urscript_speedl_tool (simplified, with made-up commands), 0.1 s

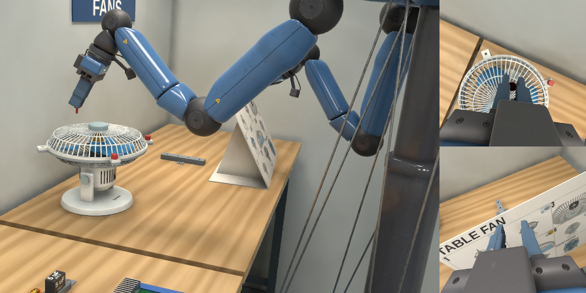R 129 246 1593, -68 62 38, 49 0 87, 30. L -350 256 1229, -43 90 -6, 1 7 100, 14. Base. Camera 1376, 2 27 96, 100 -8 0

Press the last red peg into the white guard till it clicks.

right: speedl(in_tool([0.000, 0.000, 0.000, 0.00, 0.00, 0.00]), a=5)
right: rq_move(173)
left: speedl(in_tool([0.153, -0.181, 0.141, 0.40, -0.26, -1.29]), a=5)
left: rq_move(254)
set_base([0.000, 0.000, 0.00])
